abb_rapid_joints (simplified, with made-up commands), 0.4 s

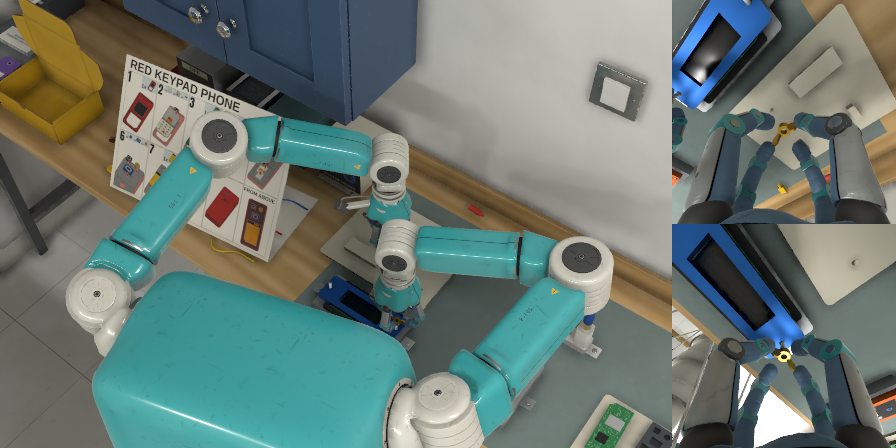R joints 88 46 -78 127 88 -83 -162, 333 -112 71, 1 0 -100, -16 -99 -1, 31, tips 0 -21 123, 18 0 122, 0 23 124, -19 0 122. L joints 111 16 -95 70 -67 75 146, 473 -48 114, 1 0 -100, 25 97 0, 32, tips 0 22 123, 21 0 122, 0 -23 123, -21 0 122. Torso joints 343. Base. Camera -496 -385 1426, 57 26 -78, 37 -93 -4
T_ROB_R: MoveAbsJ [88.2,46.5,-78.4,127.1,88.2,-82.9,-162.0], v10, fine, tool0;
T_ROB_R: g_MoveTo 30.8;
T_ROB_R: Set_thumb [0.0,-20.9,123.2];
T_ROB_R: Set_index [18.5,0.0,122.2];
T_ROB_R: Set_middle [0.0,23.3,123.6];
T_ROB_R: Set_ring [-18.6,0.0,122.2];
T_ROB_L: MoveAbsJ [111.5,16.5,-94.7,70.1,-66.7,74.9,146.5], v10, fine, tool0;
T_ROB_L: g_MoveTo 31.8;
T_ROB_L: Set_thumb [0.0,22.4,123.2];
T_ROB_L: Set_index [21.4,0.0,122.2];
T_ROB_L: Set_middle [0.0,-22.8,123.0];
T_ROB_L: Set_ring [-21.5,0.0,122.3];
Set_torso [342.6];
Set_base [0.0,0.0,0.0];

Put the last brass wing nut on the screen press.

T_ROB_R: g_MoveTo 15.8;
T_ROB_R: Set_thumb [0.0,-18.2,122.3];
T_ROB_R: Set_index [18.2,0.0,122.1];
T_ROB_R: Set_middle [0.0,19.3,122.4];
T_ROB_R: Set_ring [-18.3,0.0,121.8];
T_ROB_L: MoveAbsJ [112.0,29.1,-96.2,93.8,-70.3,69.9,151.6], v300, fine, tool0;
T_ROB_L: g_MoveTo 29.2;
T_ROB_L: Set_thumb [0.0,21.7,122.3];
T_ROB_L: Set_index [21.5,0.0,122.2];
T_ROB_L: Set_middle [0.0,-20.4,122.5];
T_ROB_L: Set_ring [-21.6,0.0,122.3];
